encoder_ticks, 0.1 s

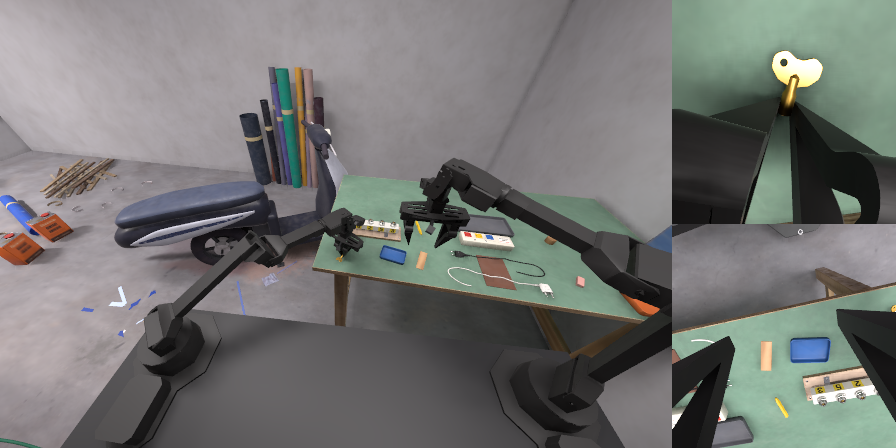R joints 50 6 76 1 97 52, 307 -169 1091, -1 2 -100, 4 100 2, 66. L joints 45 64 29 -1 86 13, 481 48 815, 1 1 -100, 53 85 1, 7. Camera -124 10 1514, 74 8 -66, 11 -99 0
2618,2115,2912,2060,3157,2643,66,2564,2779,2379,2039,3032,2198,7

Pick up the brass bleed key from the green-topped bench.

2618,2115,2912,2060,3157,2643,66,2564,2779,2379,2039,3032,2198,13
